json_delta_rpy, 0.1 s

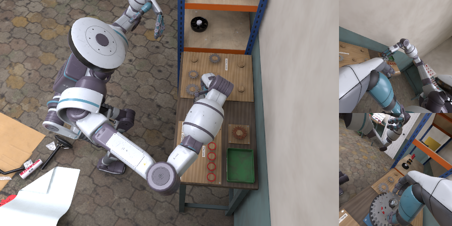R 638 35 983, 0 0 -100, -26 97 0, 63, tips 21 15 153, 34 97 154, 9 100 155. L 296 269 1151, -40 -86 -32, -92 35 20, 119, tips 21 14 152, 30 -130 154, 6 -130 154. Base. Camera 604 -826 2341, -9 47 -88, 99 14 -2

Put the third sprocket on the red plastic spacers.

{"right": {"position": {"x": 0.0, "y": 0.3, "z": -4.0}, "grip": 0.41}}
